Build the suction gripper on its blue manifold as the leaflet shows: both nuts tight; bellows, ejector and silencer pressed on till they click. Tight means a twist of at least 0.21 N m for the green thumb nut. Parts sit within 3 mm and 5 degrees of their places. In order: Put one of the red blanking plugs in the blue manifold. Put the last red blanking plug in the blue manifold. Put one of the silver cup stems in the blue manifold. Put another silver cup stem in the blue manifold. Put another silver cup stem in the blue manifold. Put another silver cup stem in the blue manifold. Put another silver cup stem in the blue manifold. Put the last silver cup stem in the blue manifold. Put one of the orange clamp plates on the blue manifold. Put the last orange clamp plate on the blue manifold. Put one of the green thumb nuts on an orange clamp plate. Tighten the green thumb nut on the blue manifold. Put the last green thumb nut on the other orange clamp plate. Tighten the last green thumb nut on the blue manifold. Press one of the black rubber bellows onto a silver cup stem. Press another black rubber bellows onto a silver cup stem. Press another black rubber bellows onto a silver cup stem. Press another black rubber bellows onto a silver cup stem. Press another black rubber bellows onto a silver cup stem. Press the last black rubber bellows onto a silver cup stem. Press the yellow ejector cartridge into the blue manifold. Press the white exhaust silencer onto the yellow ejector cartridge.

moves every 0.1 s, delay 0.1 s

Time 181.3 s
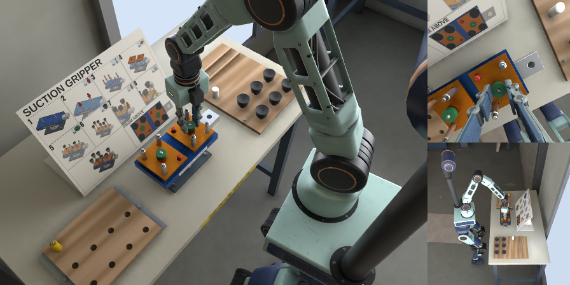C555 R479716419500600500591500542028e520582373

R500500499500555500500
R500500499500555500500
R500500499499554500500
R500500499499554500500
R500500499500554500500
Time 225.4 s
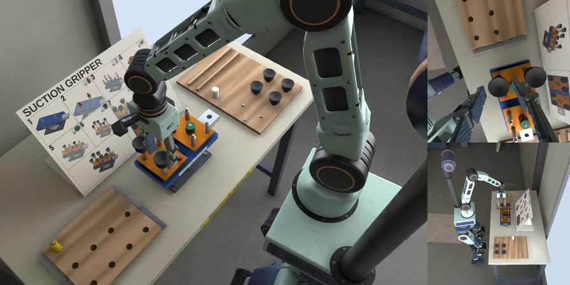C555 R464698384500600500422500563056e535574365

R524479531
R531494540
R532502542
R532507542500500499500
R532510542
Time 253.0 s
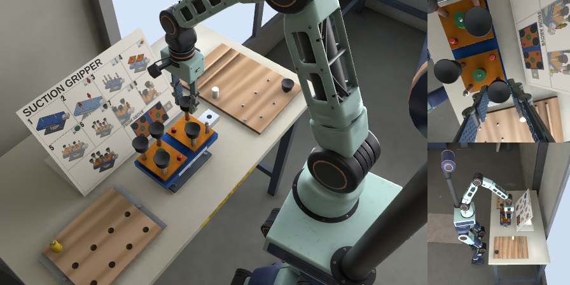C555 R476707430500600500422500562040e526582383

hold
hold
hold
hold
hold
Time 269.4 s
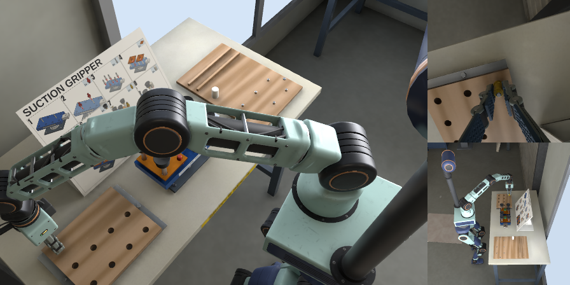C555 R396738338500600501422500562017e475630351

R502471502
R505461504
R513457512
R521459520
R527464526
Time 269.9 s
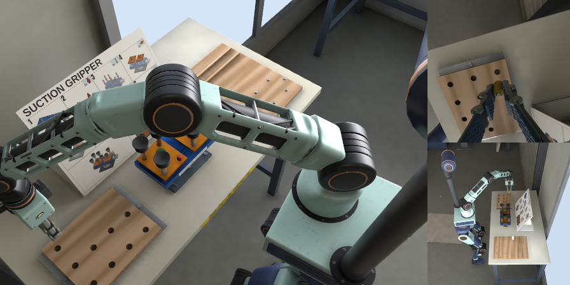C555 R400720342499600501422499562017e480618353

R530468529
R533472531
R534476533
R535478535
R536480535e530474509
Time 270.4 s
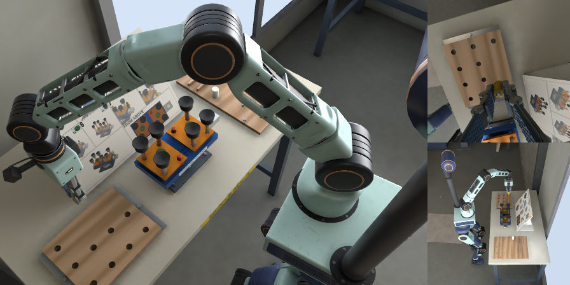C555 R418703360499600500422499562017e499594364

R536482535
R536484535
R537485536
R536486536
R537488536
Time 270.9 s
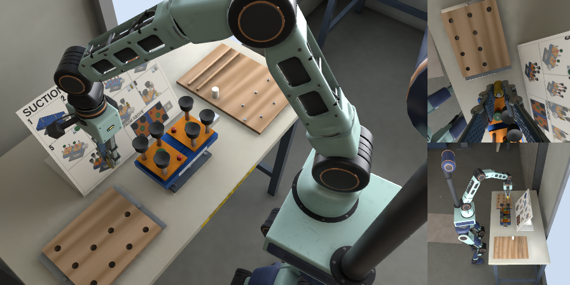C555 R436694378499600500422499562017e513584368

R537489536
R536490536
R537491537
R537493536
R538494537
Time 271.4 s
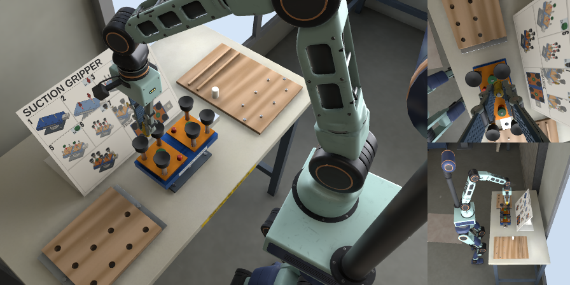C555 R456689398499600500422499562017e529577370

R538496537
R538499537
R538501537
R537504537
R536509536
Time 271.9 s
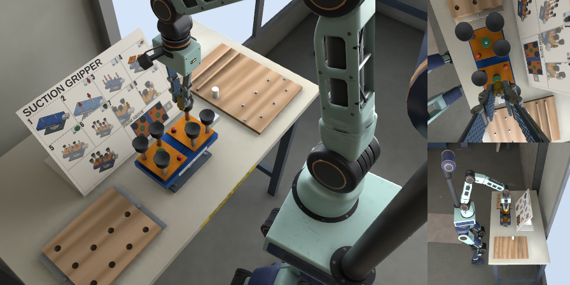C555 R479688421499600500422500562017e540574373

R535515535
R530525530
R523536523
R513545513
R504547504
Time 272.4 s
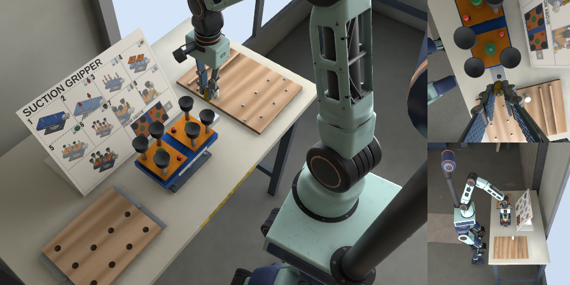C555 R493701435500600499422500562017e539577380

R500539500
R499525499
R499512499
hold
R500500499
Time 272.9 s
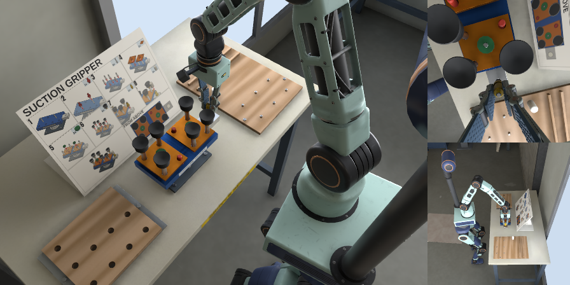C555 R493716435500600500422500562017e532582388

hold
hold
R500502500
R500505500
R500506500
R500505500
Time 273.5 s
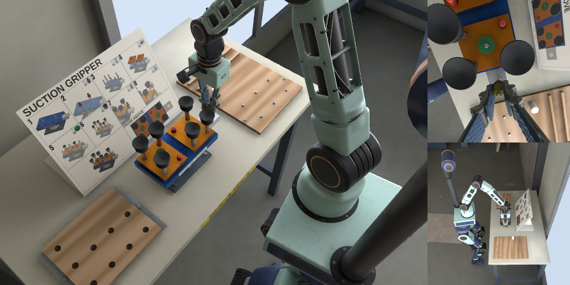C555 R493718435500600500422500562017e531582389

R500505500
R500506500
R500506500
R500506500
R500507500
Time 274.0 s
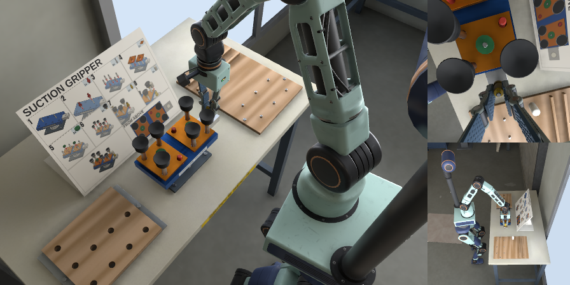C555 R493720435500600500422500562017e530583391

R500507500
R500509500
R500510500
R500511500
R500500500
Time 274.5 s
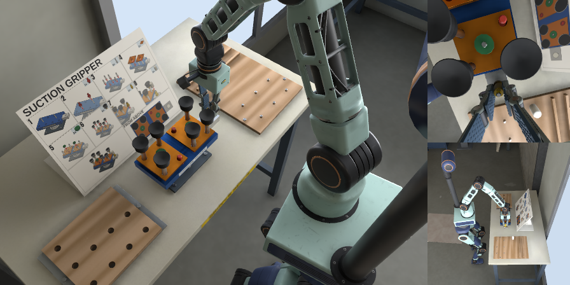C555 R493722435500600500422500562017e530584391

hold
hold
hold
hold
hold
hold
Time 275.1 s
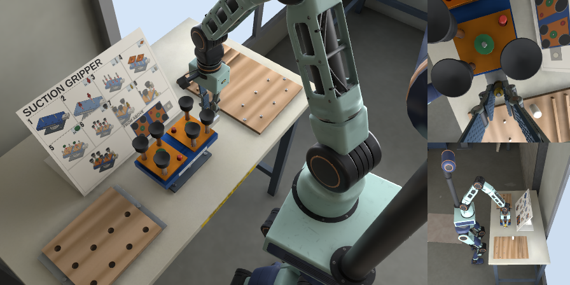C555 R493722435500600500422500562017e530584391

R500499500
hold
hold
R500499500500500500522
hold
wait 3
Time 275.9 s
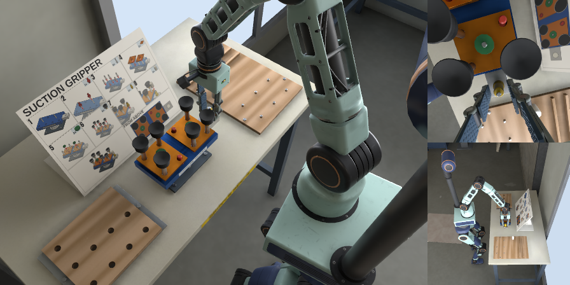C555 R493722435500600500422500562039e530584391

hold
R500495500
R500486500
R501474502
R501462505
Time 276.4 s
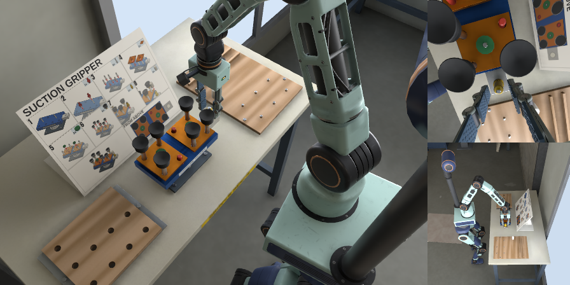C555 R493716435500600500422500562039e533581388

R502465516
R504483532
R506503543
R506517546
R505525544
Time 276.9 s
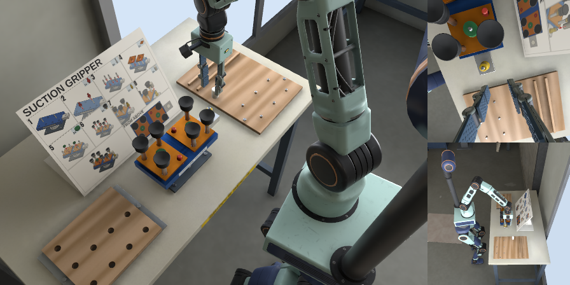C555 R495709453500600500422500562039e534584395

R505530540
R505533537
R504536532
R502533523
R501526512
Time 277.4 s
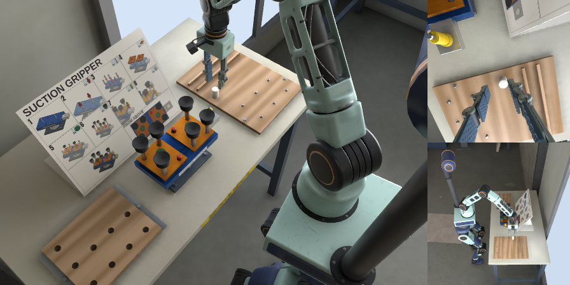C555 R497727471500600499422501562039e529598412

R500516505
hold
R500501500
R500500500
hold
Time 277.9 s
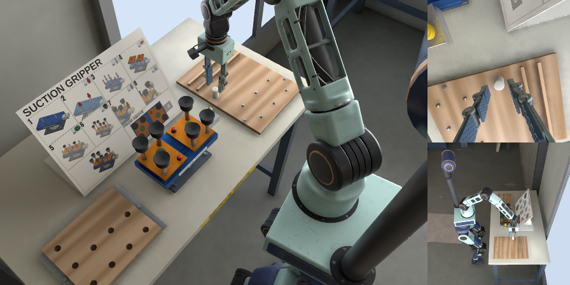C555 R498731472500600500422500562039e528601414

R500505500
R500515500
R500520500
R500519500
R500512500
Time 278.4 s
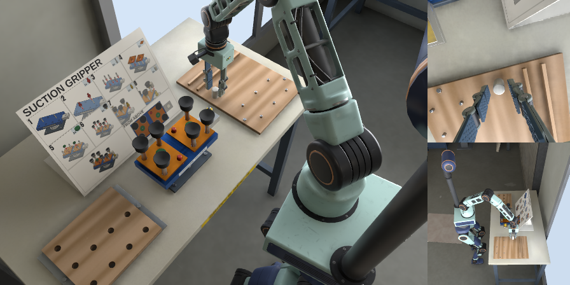C555 R497738472500600500422500562039e527605417

hold
hold
hold
hold
R500500500500500500460
hold
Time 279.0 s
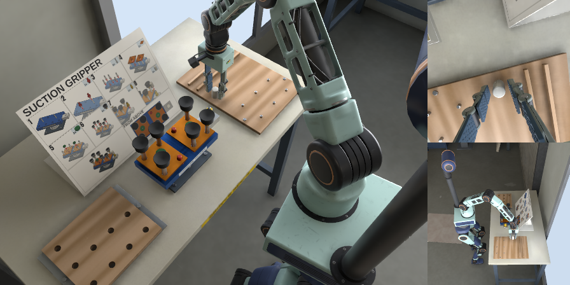C555 R498739472500600500422500562039e527605418

hold
hold
hold
hold
R500497500
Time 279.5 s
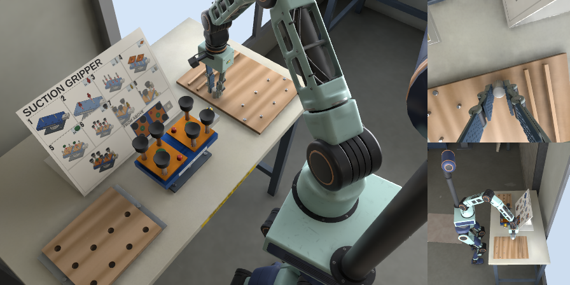C555 R498739472500600500422500562022e527605418

R500490500
R499480496
R499469490
R498462483
R497460477e504472471
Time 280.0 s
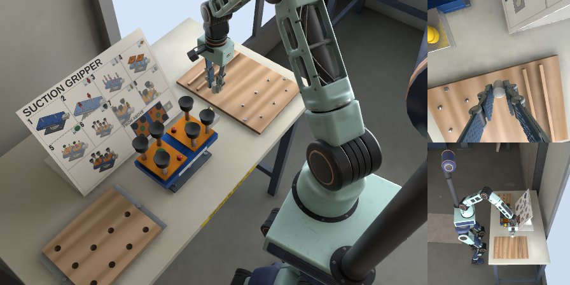C555 R497729469500600501422499562022e529600413

R496461471
R495463467
R496465463
R495469460
R494479458
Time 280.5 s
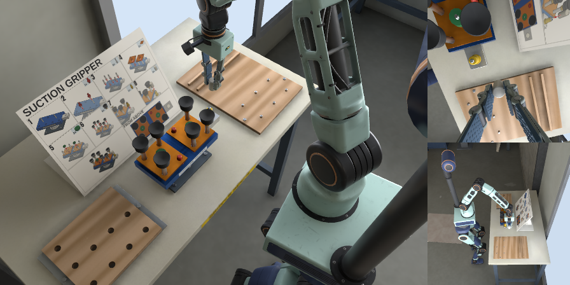C555 R495707449499600501422499562022e535582391

R494491457
R496503466
R498513482
R499514495
R500508499
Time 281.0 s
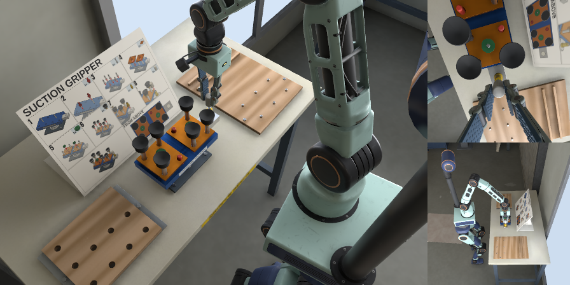C555 R493708435500600500422500562022e536579384

hold
hold
R499501501
R499503500
R499505500
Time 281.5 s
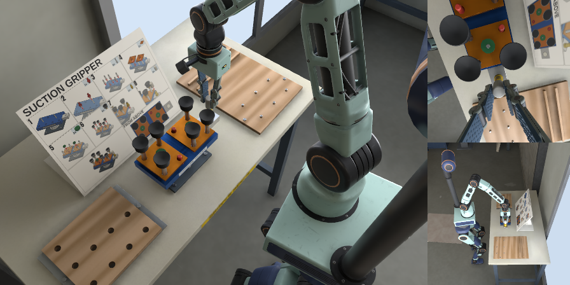C555 R493709435500600500422500562022e535579385

R500505500
R500505500
R500505500
R500505500
R500505500
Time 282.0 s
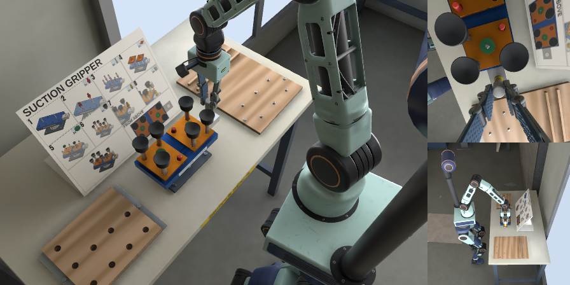C555 R493712435500600500422500562022e534580386

R500505500
R500506500
R500508500
R500500500
hold
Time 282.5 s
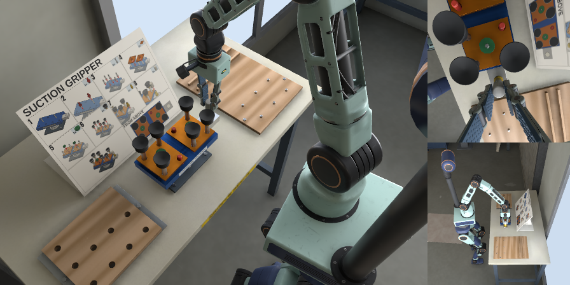C555 R493712435500600500422500562022e534580387

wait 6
R500499500
hold
hold
R500499500500500500540
R500499500500500500540
R500499500500500500540
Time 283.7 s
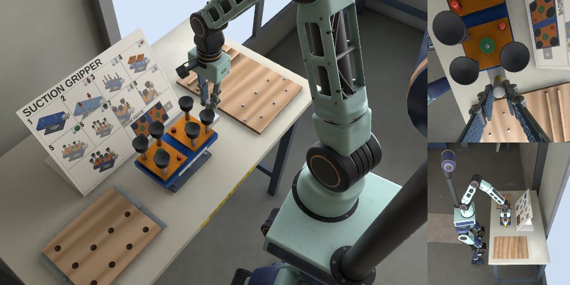C555 R493712435500600500422500562026e534580387

R500500500500500500540
hold
hold
hold
hold
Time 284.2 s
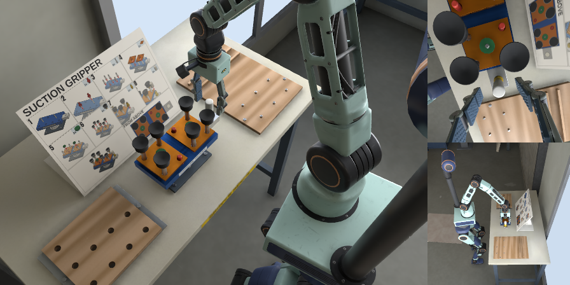C555 R493712435500600500422500562070e534580387

R500496500
R500487500
R500474500
R500463500
R502457497
R507456492
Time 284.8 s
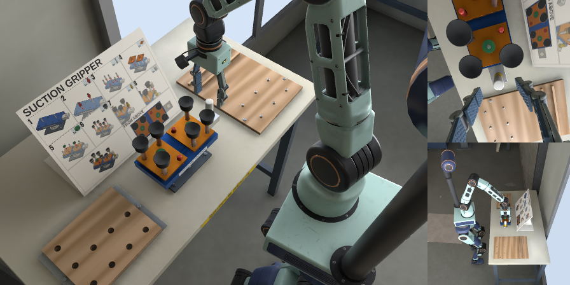C555 R493699435500600501422499562070e540576379

R513459485
R518467478
R519476477
R515486482
R509493489
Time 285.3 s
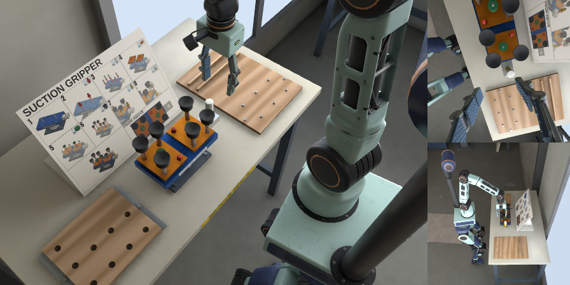C555 R501681426499600501422499562070e553571363

R504498495
hold
hold
hold
hold
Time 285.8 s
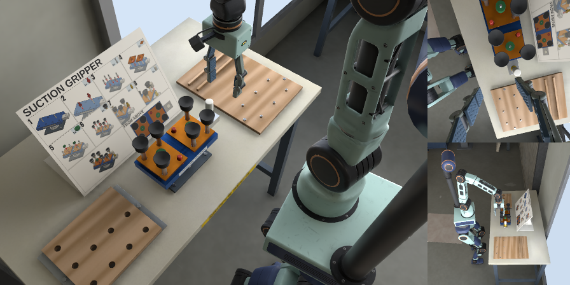C555 R503680424500600500422500562070e553571362

hold
hold
hold
hold
hold
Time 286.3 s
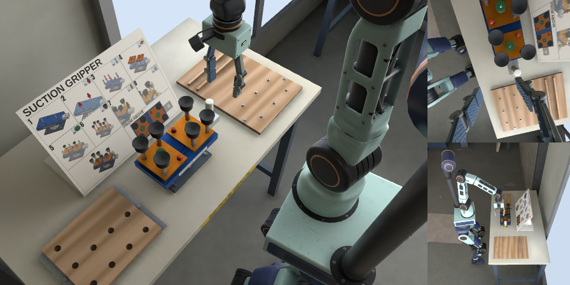C555 R503680424500600500422500562070e553571362

hold
hold
hold
hold
hold
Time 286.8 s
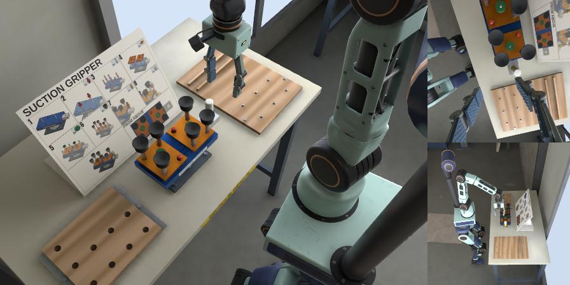C555 R503680424500600500422500562070e553571362

done
